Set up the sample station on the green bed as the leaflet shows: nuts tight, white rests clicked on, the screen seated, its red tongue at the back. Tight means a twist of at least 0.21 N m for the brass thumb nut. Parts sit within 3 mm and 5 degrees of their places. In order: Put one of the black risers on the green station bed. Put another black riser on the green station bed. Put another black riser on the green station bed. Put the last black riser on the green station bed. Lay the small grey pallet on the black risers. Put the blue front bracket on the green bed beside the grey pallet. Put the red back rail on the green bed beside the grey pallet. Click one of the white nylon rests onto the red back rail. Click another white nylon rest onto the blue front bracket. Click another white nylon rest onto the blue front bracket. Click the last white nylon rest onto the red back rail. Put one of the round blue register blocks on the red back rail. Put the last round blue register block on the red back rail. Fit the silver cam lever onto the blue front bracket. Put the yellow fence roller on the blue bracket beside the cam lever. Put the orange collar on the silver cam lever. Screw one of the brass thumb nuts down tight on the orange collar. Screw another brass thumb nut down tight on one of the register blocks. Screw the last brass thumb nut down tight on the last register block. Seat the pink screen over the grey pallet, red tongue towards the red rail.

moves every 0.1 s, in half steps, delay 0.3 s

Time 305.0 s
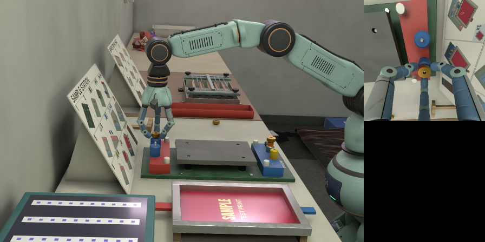C518 R485618593500600500410499545031t500477646i520512647m479512647e571546606

R500498500500386500500
R500500500500386500500
R500500500500386498500
R500500500500388498500
R500500500500388500500
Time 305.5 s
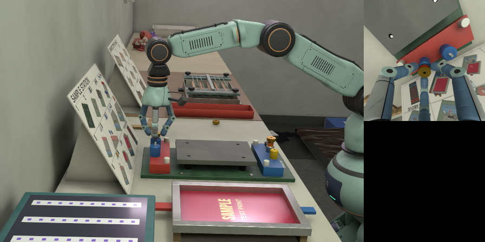C518 R485618594500600500412500453031t500477646i520512647m479512647e571546606

R500500500498384500500
R500500500498386500500
R500500500500388500500
R500500500500388500500
R500498500500386500500
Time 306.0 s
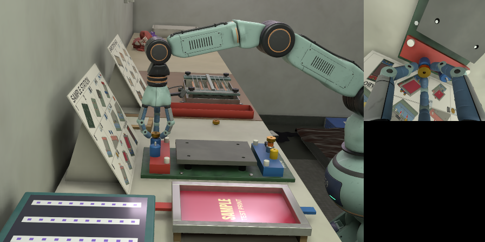C518 R485618593500600500511500401031t500477646i520512647m479512647e571546606

R500500500500388500500t500505500i496497500m504498500
R500500500498386500500
R500500500498394500500t500505500i496497500m504497500
R500500500500432500500t500499500i495498500m505497500
Rt500503499i495497498m505498498
